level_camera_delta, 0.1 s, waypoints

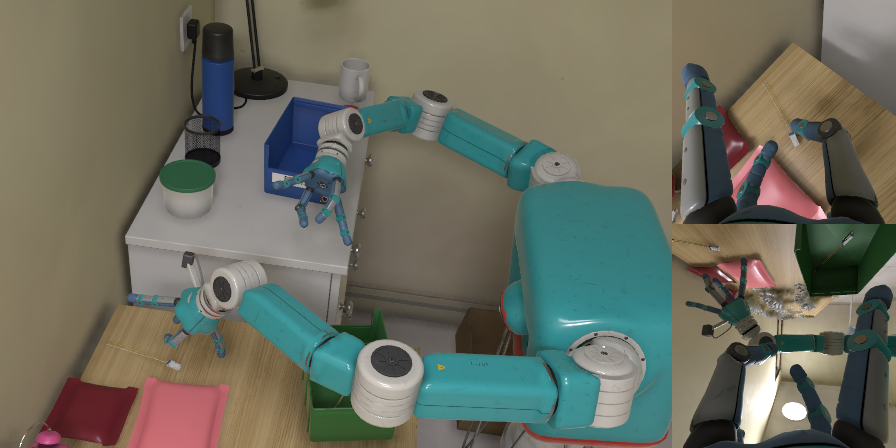R 30 817 1112, -22 39 -90, 66 -62 -43, 24, tips 0 -19 123, 95 0 110, 0 19 123, -95 0 110. L -199 976 978, -55 78 29, 22 -20 96, 24, tips 0 19 123, 92 0 112, 0 -19 123, -96 0 108. Camera 1068, 5 59 80, 100 -9 0

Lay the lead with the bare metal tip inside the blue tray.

R501500500501499500500i502500498m500500500r498500498 L473493497513487516501t500500500i504500496m500500500r500500500
